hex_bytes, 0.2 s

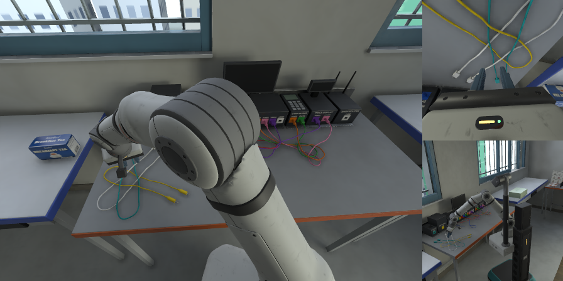R -297 533 410, -14 94 32, -92 -1 -40, 33. Base. Head 17 46. Camera 603, 0 72 70, 100 0 0

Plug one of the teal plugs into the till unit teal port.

829802870800800800DD5800800800800800
